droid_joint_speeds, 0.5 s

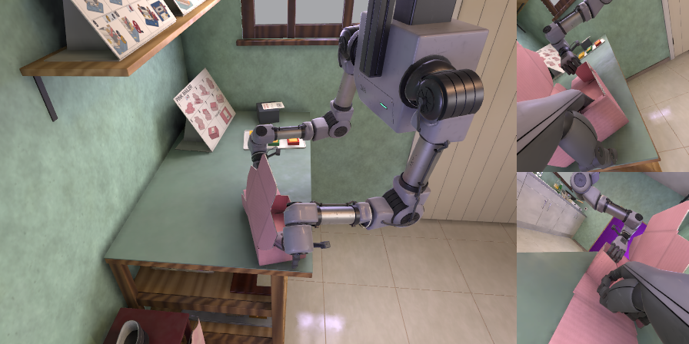R joints -5 15 100 71 -89 -83, 352 -181 815, 1 32 -95, 4 95 32, 0, tips 32 78 94, 26 106 124, 5 40 64, -11 37 59, -27 36 54. L joints -4 -6 106 32 -101 -84, 348 131 817, 0 -2 -100, 1 100 -2, 43, tips 15 -17 124, 23 -76 125, 5 -75 125, -13 -77 122, -34 -77 109. Torso joints 532. Base. Camera 553 811 1653, -13 -80 -58, -98 19 -4

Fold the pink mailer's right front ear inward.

[0.06, -0.37, -0.09, -0.24, -0.27, 0.09, 1.00, 0.000, 0.000, 0.000, 0.000, 0.008, -0.008, 0.000, 0.000, 0.000, 0.000, 0.000, 0.000, 0.000, 0.000, 0.000, 0.00, 0.00, 0.00, 0.00, 0.00, 0.00, 0.57, 0.000, 0.000, 0.000, 0.000, 0.002, 0.001, 0.000, -0.003, 0.001, 0.000, 0.000, 0.000, 0.000, 0.000, 0.000, 0.000, 0.000, 0.000, 0.000]
